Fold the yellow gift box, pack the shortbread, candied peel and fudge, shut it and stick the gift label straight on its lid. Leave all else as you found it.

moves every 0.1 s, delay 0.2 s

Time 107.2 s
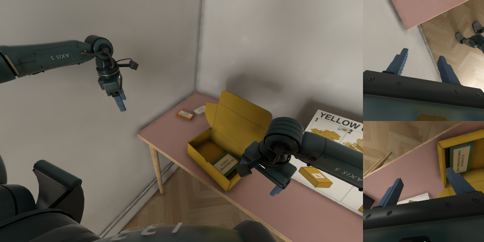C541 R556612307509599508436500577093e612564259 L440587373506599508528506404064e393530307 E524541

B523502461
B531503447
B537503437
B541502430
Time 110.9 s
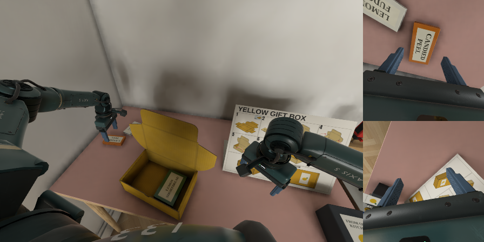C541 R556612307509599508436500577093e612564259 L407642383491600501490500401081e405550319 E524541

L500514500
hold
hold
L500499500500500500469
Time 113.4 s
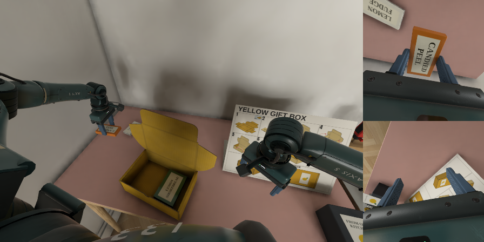C541 R556612307509599508436500577093e612564259 L408629379491600502479500402057e396543312 E524541

L496482471499519500500
L497482471499520500500
L499484472500520499500
L503486474500520499500
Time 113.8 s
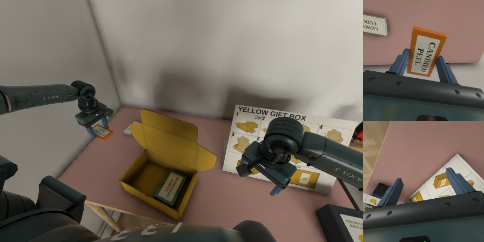C541 R556612307509599508436500577093e612564259 L406621367492600504451500413057e385542298 E524541

L507490475499519500500
L513493477499519500500
L518496478499520500500
L524499480500520500500
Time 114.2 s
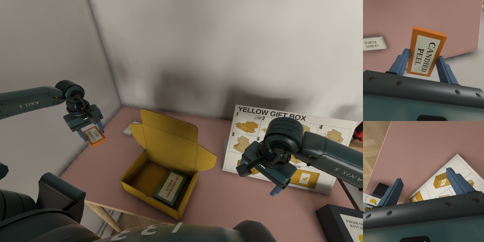C541 R556612307509599508436500577093e613564259 L407616355494600507428500431057e378544286 E524541

L528503482500520500500
L532506483500519500500
L535507484499519500500
L537508485499520500500
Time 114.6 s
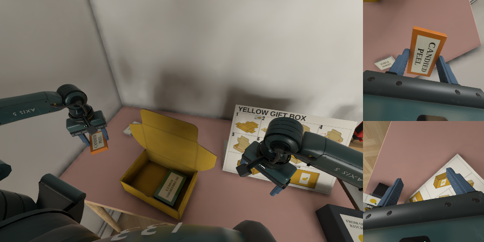C541 R556612307509599508436500577093e613564259 L417615347496600508411500454057e377545282 E524541

L537508485500520499500
L537508485500520499500
L536508485500519499500
L537508484500520500500
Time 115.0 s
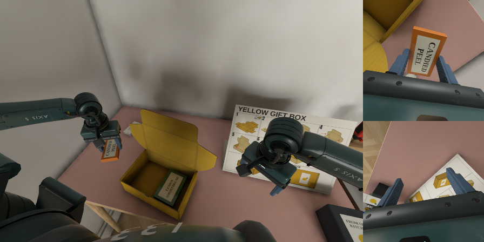C541 R556612307509599508436500577093e612564259 L432618341498600509402500482057e379544288 E524541

L537508484500520500500
L537508484499520499500e517496527
L537508485499519499500e521495529
L537507485500519500500e524497530
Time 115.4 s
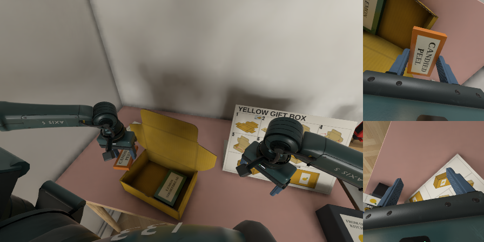C541 R556612307509599508436500577093e612564259 L447622335500600509401499511057e384543297 E524541

L534507485500518500500e523500527
L522504490500512499500e514500516
L508501497500505499500e506500505
L500500500e500500500
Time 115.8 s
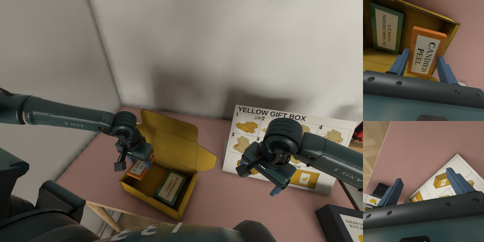C541 R556612307509599508436500577093e612564259 L463626328503600508407499538057e394542309 E524541

Le499500500
hold
hold
L500513501
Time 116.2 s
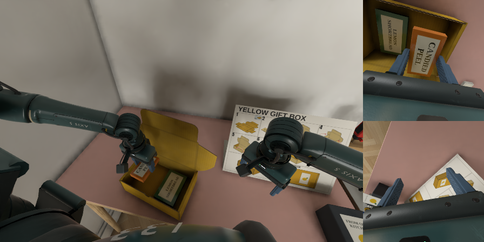C541 R556612307509599508436500577093e612564259 L465626328504600508409500542057e395542310 E524541

L501527503
L501536503
L501536504
L501534503e511518507
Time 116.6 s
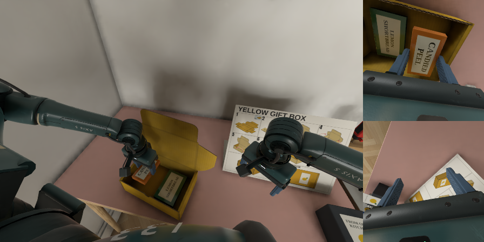C541 R556612307509599508436500577093e613564259 L465633328504600508409500542057e397544312 E524541

L502531502e509516506
L501526501
L500520501
L500511500
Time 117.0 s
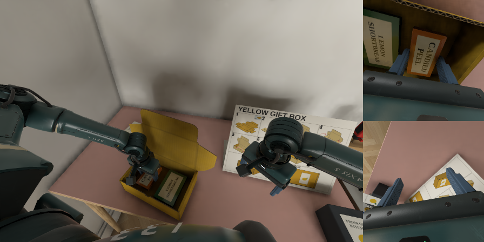C541 R556612307509599508436500577093e613564259 L466648330504600508409500542057e402550316 E524541

L500504500500500500510
L500500500500500500509
hold
hold
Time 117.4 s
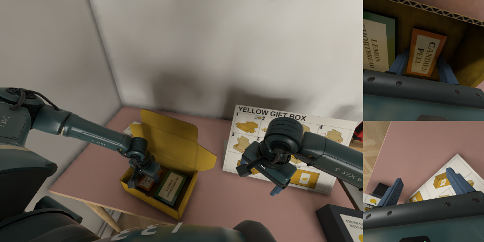C541 R556612307509599508436500577093e613564259 L466652330504600508409500542063e404553317 E524541

L500497500
L500486500
L500474500
L500464500
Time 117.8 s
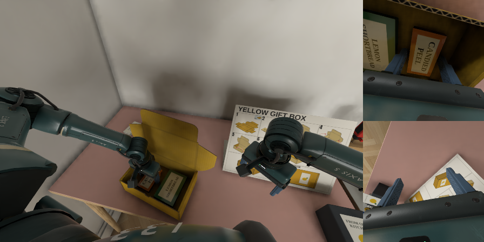C541 R556612307509599508436500577093e612564259 L466651330504600508409500542066e404553317 E524541

L501460500
L500457500
L500460500
L500475500
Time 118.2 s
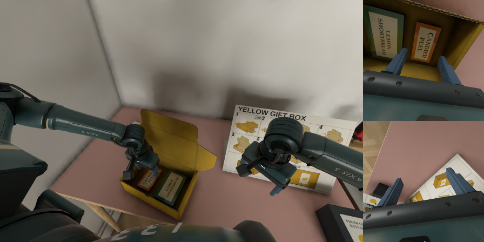C541 R556612307509599508436500577093e612564259 L466636330504600508409500542066e399548314 E524541

L500491501
hold
hold
L493501502499492499500
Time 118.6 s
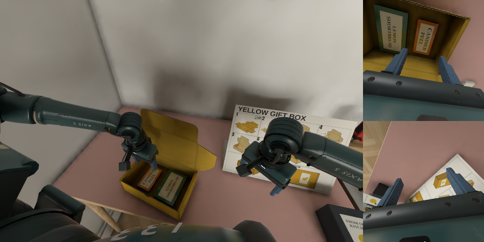C541 R556612307509599508436500577093e612564259 L466627330504600508409500542066e395544311 E524541

L486501505499484497500
L483501506498480496500
L483501506498481496500
L483501506498481496500
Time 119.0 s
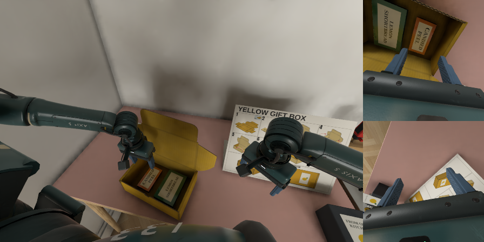C541 R556612307509599508436500577093e612564259 L462627331505600507404503528066e393544308 E524541

L483501506498481496500
L483502506498481496500
L483502506499481497500
L483501507499481497500
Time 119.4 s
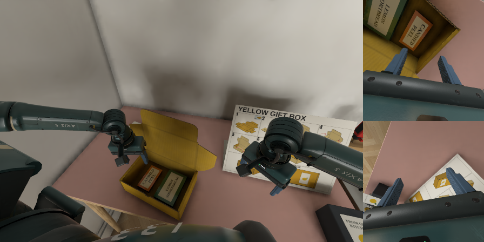C541 R556612307509599508436500577093e613564259 L455627333510599506400510500066e387545301 E524541

L483500506498481496503
L483501506498481496500
L483501506498481496500
L484501506498481496500
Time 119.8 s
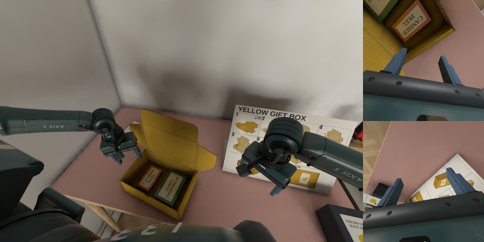C541 R556612307509599508436500577093e612564259 L447628336513599507405515472069e383545295 E524541

L483501507498480496500
L483501507498481497500
L483501507498481497500
L483501507498481496500
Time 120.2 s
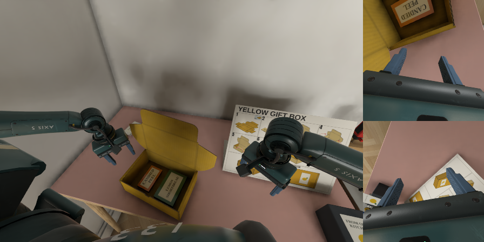C541 R556612307509599508436500577093e612564259 L440628339517598509418519446069e380544289 E524541

L483501506499481496500
L483501506499481496500
L483501506498481496500e497502489
L482501507498481496500e497503490
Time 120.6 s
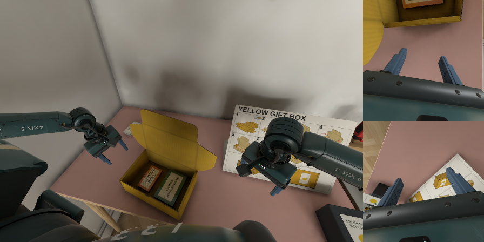C541 R556612307509599508436500577093e613564259 L433629341520597511437522426069e378544284 E524541

L483501507498481497500e498502491
L483501508498481497500e498501493
L485501509498481496500
L486502511498481496500
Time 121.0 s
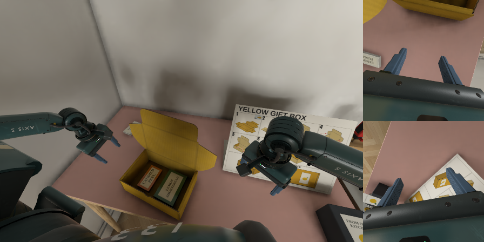C541 R556612307509599508436500577093e613563259 L426629344522597514462522410069e376544280 E524541

L488502513499481497503
L491503516499481497500
L494503519498481496500
L496503523498481496500
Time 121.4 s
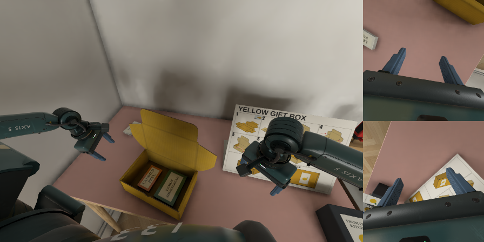C541 R556612307509599508436500577093e613563259 L420630349522596518489521403072e376544279 E524541

L499504526498481496500
L501504528499481496500
L502505530499481497500
L503505530498481497500
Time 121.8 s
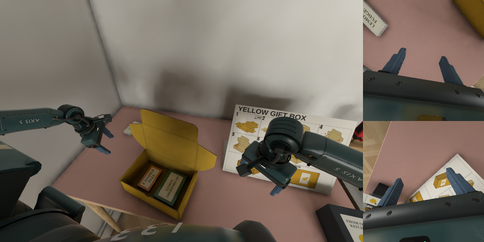C541 R556612307509599508436500577093e613563259 L419631359523595522518518403072e378544285 E524541

L504504531498481496500
L504504531499481496500e515500525
L503505531499482497500e517499525
L503504532499481497500e519499526
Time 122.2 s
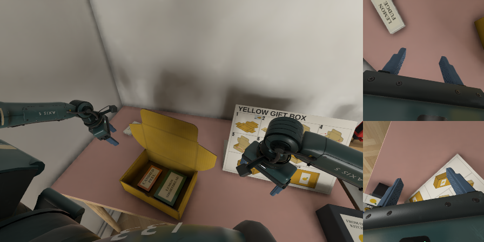C541 R556612307509599508436500577093e612563259 L420633372522594525545513412072e383545295 E524541

L503505531498481496500e520502524
L503504531498481496500
L503505531498481496500
L504505531499481497500
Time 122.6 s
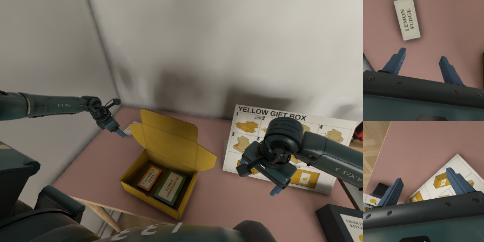C541 R556612307509599508436500577093e612564259 L421635385520594528568508427072e391545306 E524541

L503506530499481497503
L504510529499483497500
L503514525499486497500
L502510515499492499500
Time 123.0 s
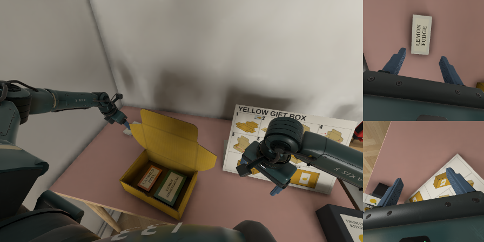C541 R556612307509599508436500577093e612563259 L422637398516594531586502449075e401548316 E524541

L500504506500497500500
hold
hold
hold
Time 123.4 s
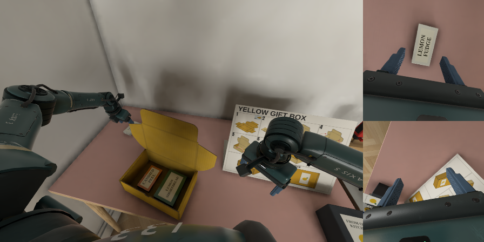C541 R556612307509599508436500577093e612563259 L423641403515594532591500458075e409553321 E524541

hold
L503512503
L505525507
L505529507
L503524506
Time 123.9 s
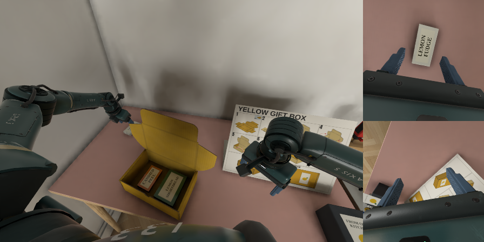C541 R556612307509599508436500577093e613564259 L423642404515594532591500458075e410555321 E524541

L501513503
L501505501
hold
L500500500500500500468
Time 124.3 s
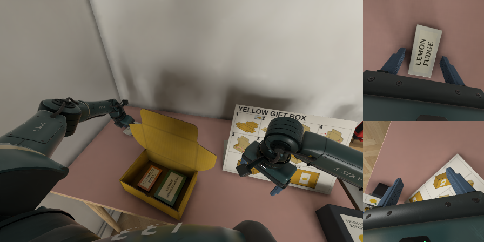C541 R556612307509599508436500577093e612563259 L425652406515594532591500458075e419564323 E524541

hold
hold
hold
hold
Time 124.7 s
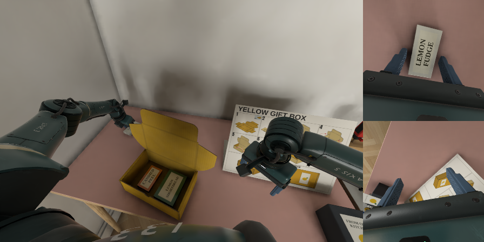C541 R556612307509599508436500577093e612563259 L425652407515594532591500458064e419565323 E524541

hold
L500498500
L499489498500500500493
L497477495500500500504
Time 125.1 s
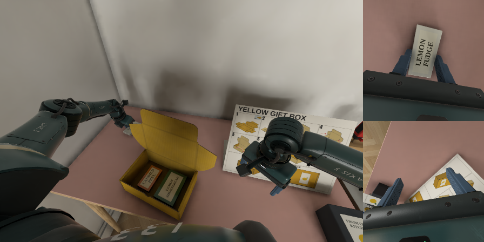C541 R556612307509599508436500577093e612563259 L425652407515594532591500458049e419565323 E524541

L496467492
L496463491
L498476494500500500500
L499491497
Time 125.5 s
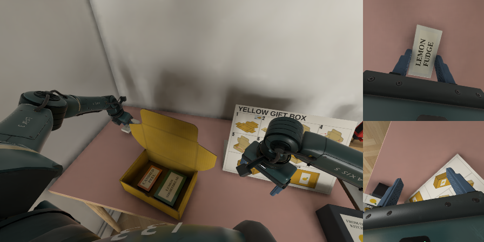C541 R556612307509599508436500577093e613563259 L424644405515594532591500458049e411556321 E524541

hold
hold
hold
hold
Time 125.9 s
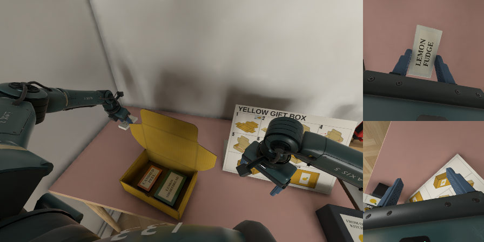C541 R556612307509599508436500577093e612563259 L423638403515594532591500458049e407551319 E524541

L499495480
L497490458
L496486446
L498486445
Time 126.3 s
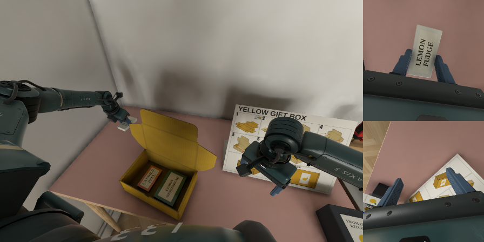C541 R556612307509599508436500577093e612563259 L423637397514594532591501458049e404549317 E524541

L499487446
L499488445
L501488447
L505489450
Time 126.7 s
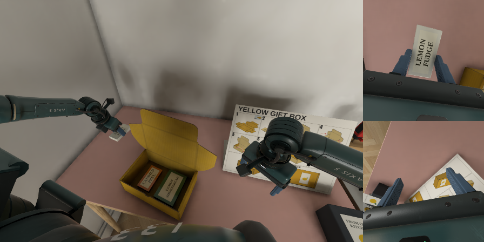C541 R556612307509599508436500577093e612563259 L422631375514593532591501458049e387543300 E524541

L512491455
L518492457
L525494461
L530496464
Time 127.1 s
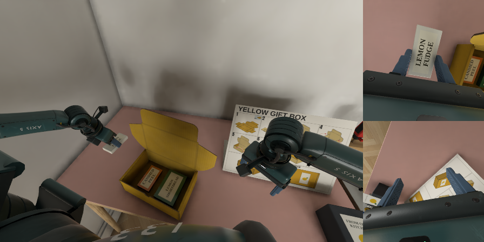C541 R556612307509599508436500577093e613563259 L426627355514593532591500458049e377545283 E524541

L537497467
L543498471
L547499473
L549500474
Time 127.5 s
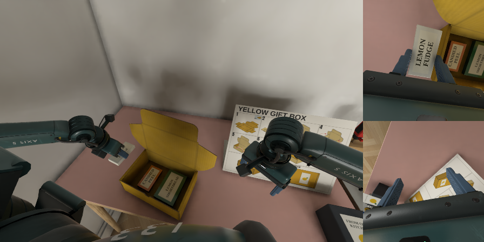C541 R556612307509599508436500577093e613563259 L440625340514593532591501458049e376545280 E524541

L550501474499500499500
L550501474
L550500474
L550499475
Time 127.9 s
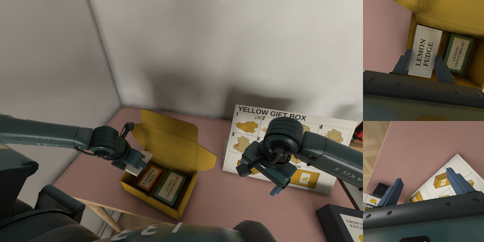C541 R556612307510599508436500577093e612563259 L460625330515594532591500458049e383545295 E524541

L549500475e554507548
L547500475e559510542
L531500483e540508525
Le517503509
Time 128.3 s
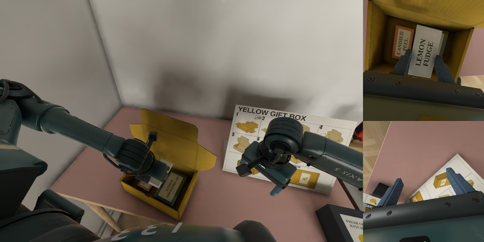C541 R556612307510599508436500577093e612564259 L481626319515594532591500458049e402548316 E524541

L501499500
hold
hold
hold
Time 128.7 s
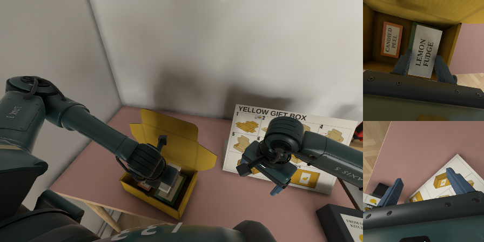C541 R556612307509599508436500577093e613563259 L487625316515594532591500458049e412549323 E524541

L500516501
L501532502
L501539503
L502537504
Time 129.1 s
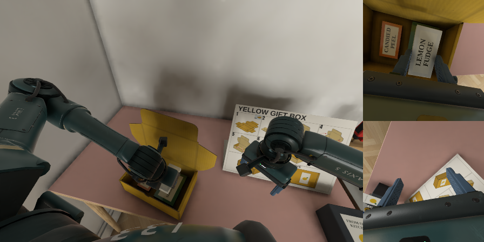C541 R556612307509599508436500577093e613563259 L487629317515594532591500458049e413550323 E524541

L501532503e510514501
L500525501
L500514500
L500505499500500500510
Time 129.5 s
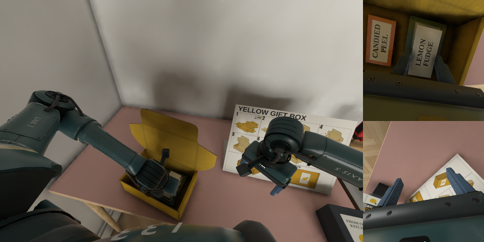C541 R556612307509599508436500577093e613564259 L488644318515594532591500458049e416559324 E524541

hold
hold
hold
L500497500
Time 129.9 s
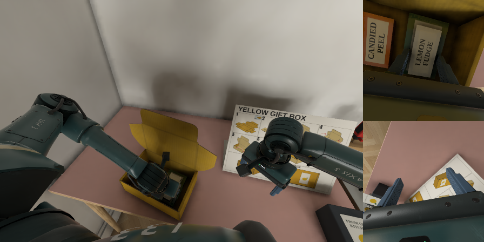C541 R556612307509599508436500577093e612564259 L488647318515594532591500458059e417561324 E524541

L500483501
L500466501
L500454501e490475500
L500452500e491473500
L500469500
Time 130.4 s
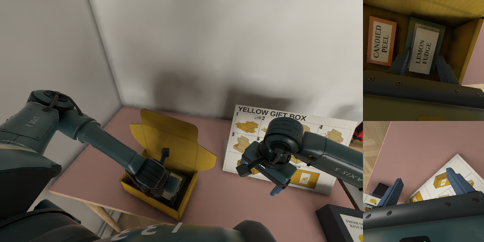C541 R556612307509599508436500577093e612564259 L488640318515594532591500458059e415557323 E524541

L499489500
hold
hold
R511490486501492500494 L484495509501505499497
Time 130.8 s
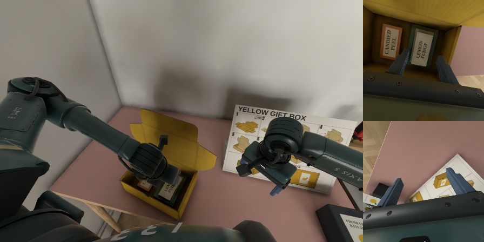C541 R556612307509599508436500577093e613564259 L488626318515594532591500458059e412550323 E524541

R521480472503484500488 L467490517501510498500
R526475465504481499500 L458488520501512497500
R525476464504481499494 L458489520501512497500
R527476465503481499500 L458489522501512497500
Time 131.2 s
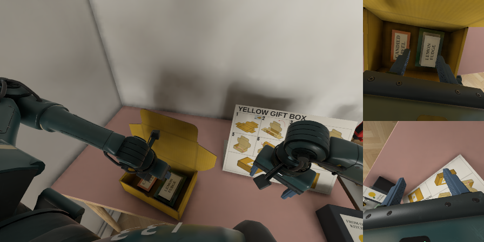C541 R562607300508599512425498567081e618561253 L479624322519593531587499450056e402547316 E524541

R525478468502482500500 L458488521502512497496
R516486479501489500500 L458488521502513497500
R505495492501496500500 L458489521501513497500
L458489522501513497500e486504459
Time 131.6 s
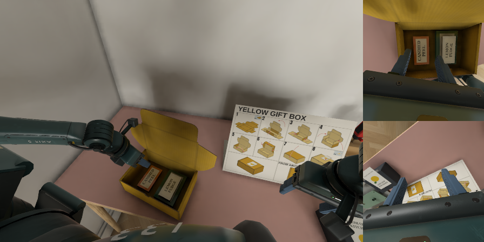C541 R573597286505598519411495545075e629554233 L461619331529591528577496436052e381544291 E524541

L457489521502512497497e491506466
L458488520502512498500e494506475
L461489518501512498500
L476493512501508499500
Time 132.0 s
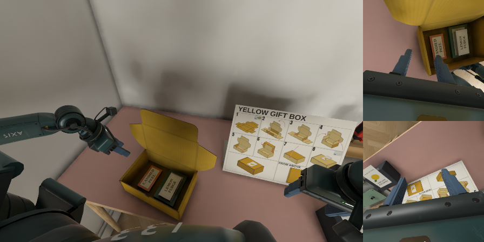C541 R573597285504598520410495544075e630553229 L443614339538589524564494423049e374546273 E524541

hold
L500500500500501500500
hold
hold
